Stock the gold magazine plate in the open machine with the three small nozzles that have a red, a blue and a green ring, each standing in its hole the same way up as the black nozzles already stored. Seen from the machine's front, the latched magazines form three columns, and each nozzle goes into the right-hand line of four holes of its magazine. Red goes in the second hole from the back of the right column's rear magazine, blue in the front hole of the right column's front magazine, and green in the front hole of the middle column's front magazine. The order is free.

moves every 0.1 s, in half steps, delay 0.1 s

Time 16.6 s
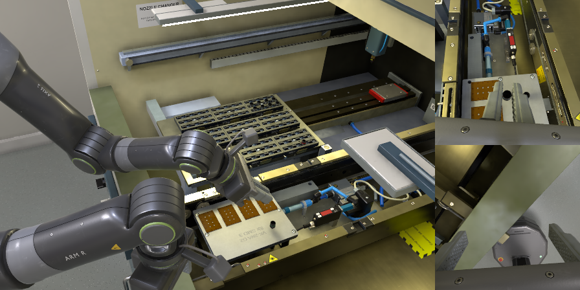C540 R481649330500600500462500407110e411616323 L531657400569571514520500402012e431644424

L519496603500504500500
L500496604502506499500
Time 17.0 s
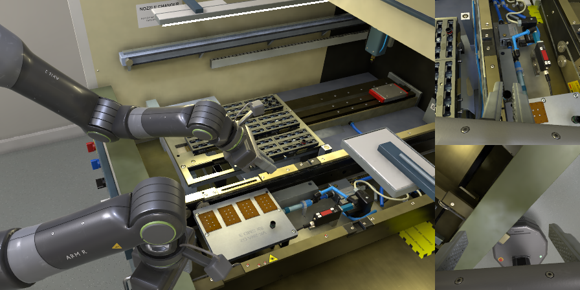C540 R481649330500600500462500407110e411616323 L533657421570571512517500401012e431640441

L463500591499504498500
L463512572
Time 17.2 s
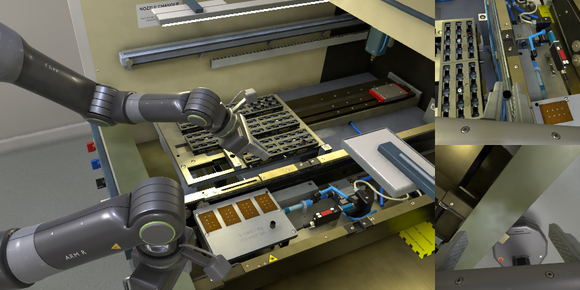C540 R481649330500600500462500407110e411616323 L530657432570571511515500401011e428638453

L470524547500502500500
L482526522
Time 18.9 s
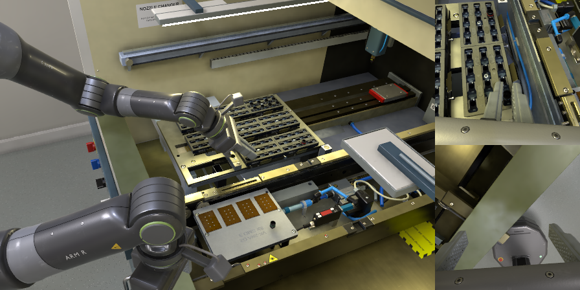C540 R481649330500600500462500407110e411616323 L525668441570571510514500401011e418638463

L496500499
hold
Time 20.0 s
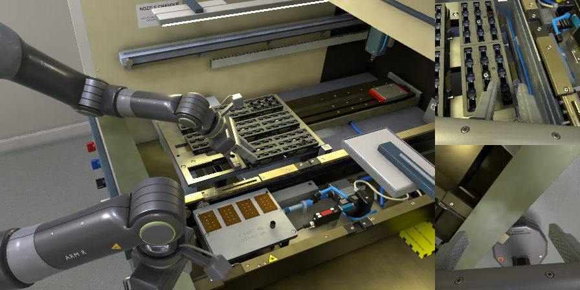C540 R481649330500600500462500407110e412616323 L525668441570571510514500401027e418638463

L499468496
L507450481
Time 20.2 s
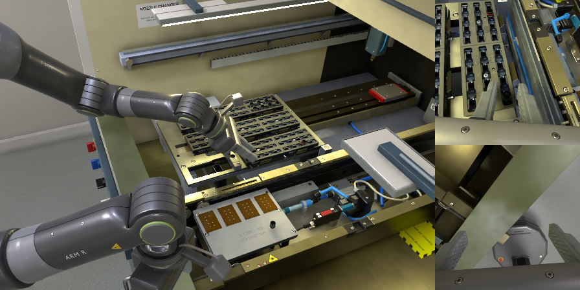C540 R481649330500600500462500407110e412616323 L525667441570571510514500401027e419638463

L515444460
L525460432
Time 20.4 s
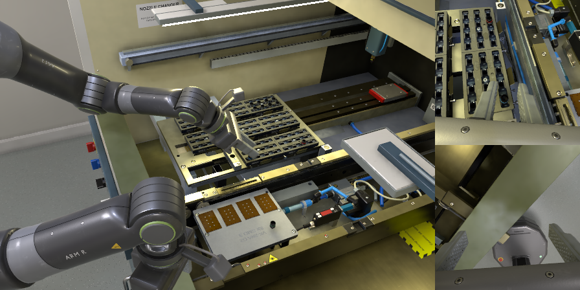C540 R481649331500600500462500407110e412616323 L526660438570571510514500401027e423636461

L532484411
L529496401
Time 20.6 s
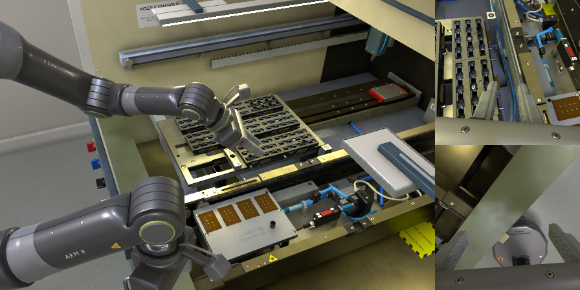C540 R481649331500600500462500407110e411616323 L529657432570571510514500401027e426637457

L522498399
L513498398
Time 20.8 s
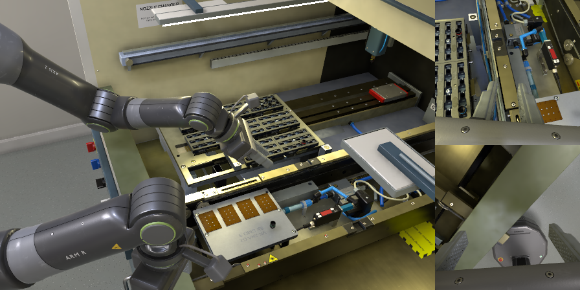C540 R482649330500600500462500407110e412616323 L532657421570571510514500401027e430640446

L505496398
L497496401
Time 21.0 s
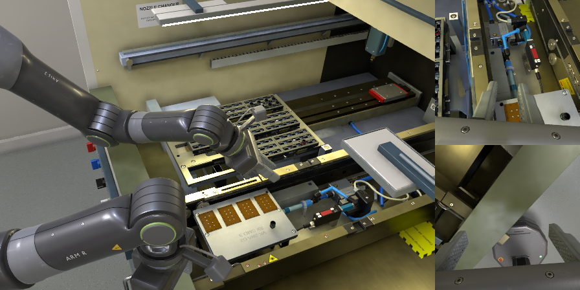C540 R482649330500600500462500407110e411616323 L535657407570571510514500401027e433642429

L492500404
L491514423
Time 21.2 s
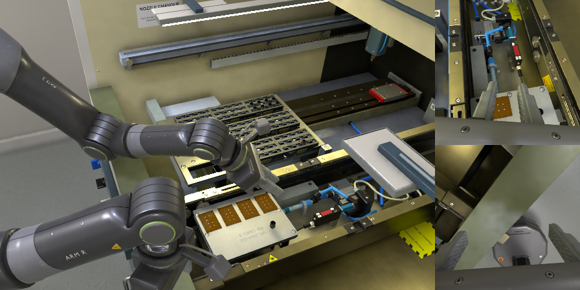C540 R481649330500600500462500407110e411616323 L535657399570571510514500401027e434642424

L490526447
L492528473
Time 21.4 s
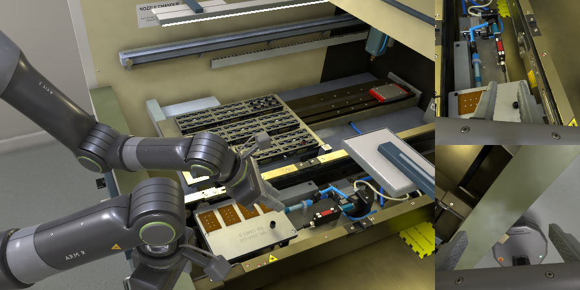C540 R481649330500600500462500407110e411616323 L534659390570571510514500401027e433643416

L496522493
L496512501
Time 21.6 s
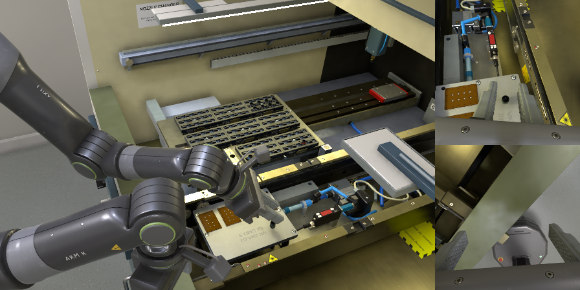C540 R481649330500600500462500407110e411616323 L534662386570571510514500401027e432644413

L496502499
hold
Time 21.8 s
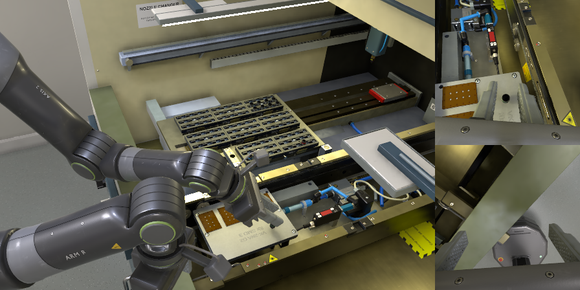C540 R481649330500600500462500407110e411616323 L534664387570571510514500401027e431644413

hold
L498504501
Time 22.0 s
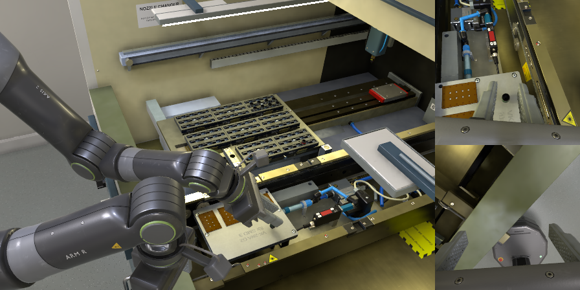C540 R481649330500600500462500407110e411616323 L533664386570571510514500401027e431644413

L498512501
L496516501
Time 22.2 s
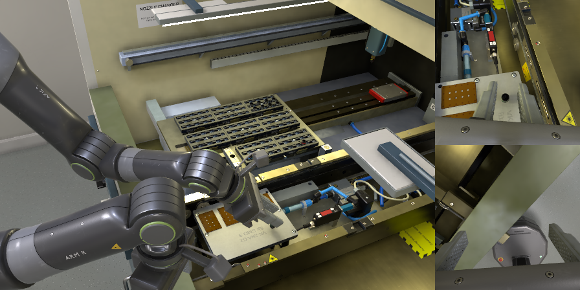C540 R481649330500600500462500407110e411616323 L534664386570571510514500401027e431644413

L496516499
L498512499
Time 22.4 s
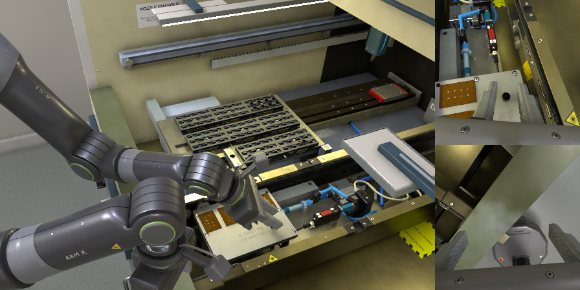C540 R481649330500600500462500407110e411616323 L533667386570571510514500401027e431645413

L498508499
hold
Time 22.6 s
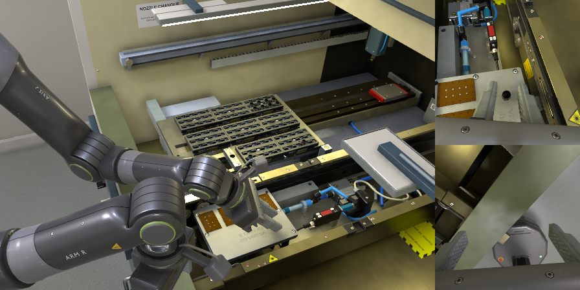C540 R481649330500600500462500407110e411616323 L534668386570571510514500401027e430645413

hold
L498496499500500500473
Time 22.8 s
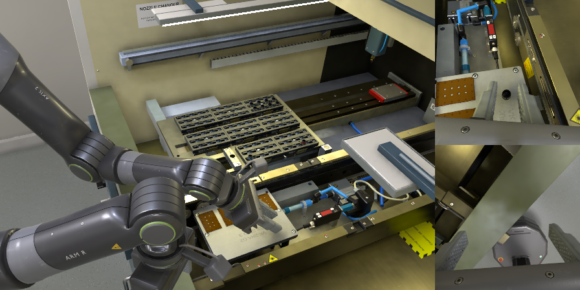C540 R481649330500600500462500407110e411616323 L533669386570571510514500401027e430645413

hold
hold
hold
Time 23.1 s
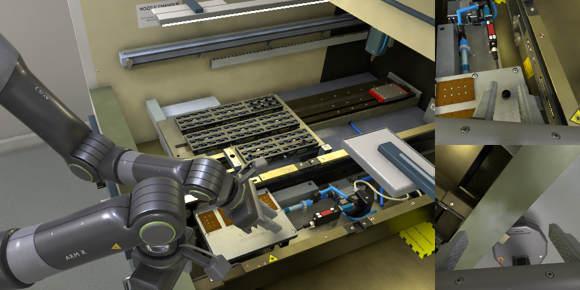C540 R481649330500600500462500407110e411616323 L533669386570571510514500401027e430645413

hold
hold
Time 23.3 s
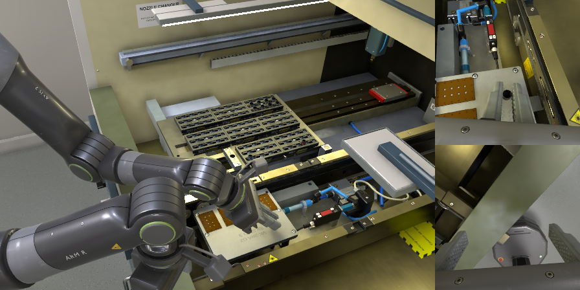C540 R481649330500600500462500407110e411616323 L534669386570571510514500401011e430645413

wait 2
L498484501
L497468503
